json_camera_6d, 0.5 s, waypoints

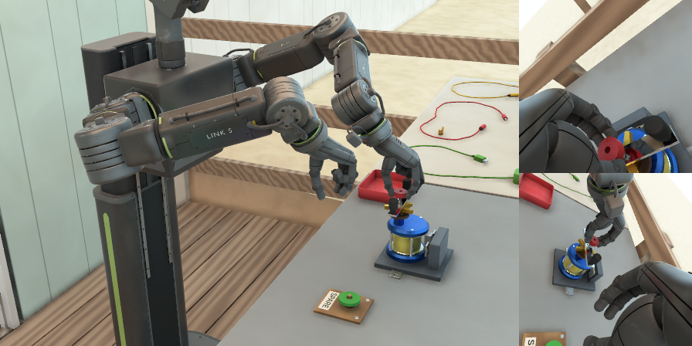R 124 31 1133, 3 92 40, 88 -21 42, 25, tips 13 21 104, 20 58 105, 5 58 105, -8 34 55, -18 33 50. L 279 37 1297, 3 91 40, -97 -7 22, 18, tips 13 -24 104, 20 -55 105, 5 -55 105, -8 -33 49, -18 -33 44. Base. Camera 720, -3 -92 -40
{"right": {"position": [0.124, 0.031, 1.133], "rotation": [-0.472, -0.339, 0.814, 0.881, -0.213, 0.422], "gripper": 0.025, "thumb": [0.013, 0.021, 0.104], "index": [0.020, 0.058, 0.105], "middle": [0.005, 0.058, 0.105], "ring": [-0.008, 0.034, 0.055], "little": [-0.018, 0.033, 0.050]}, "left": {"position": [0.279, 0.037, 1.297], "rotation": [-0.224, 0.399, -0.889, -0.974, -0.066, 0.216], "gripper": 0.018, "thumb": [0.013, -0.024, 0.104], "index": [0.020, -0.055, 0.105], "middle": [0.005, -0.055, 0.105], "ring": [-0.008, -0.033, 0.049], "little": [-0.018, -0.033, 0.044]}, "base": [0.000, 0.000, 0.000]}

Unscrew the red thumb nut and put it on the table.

{"right": {"position": [0.124, 0.031, 1.133], "rotation": [-0.479, -0.336, 0.811, 0.877, -0.216, 0.429], "gripper": 0.025, "thumb": [0.013, 0.020, 0.104], "index": [0.020, 0.058, 0.105], "middle": [0.005, 0.058, 0.105], "ring": [-0.008, 0.034, 0.055], "little": [-0.017, 0.032, 0.050]}, "left": {"position": [0.278, 0.019, 1.289], "rotation": [-0.217, 0.400, -0.890, -0.976, -0.063, 0.209], "gripper": 0.003, "thumb": [0.014, -0.038, 0.100], "index": [0.019, -0.048, 0.103], "middle": [0.004, -0.048, 0.102], "ring": [-0.009, -0.035, 0.047], "little": [-0.018, -0.035, 0.042]}, "base": [0.000, 0.000, 0.000]}
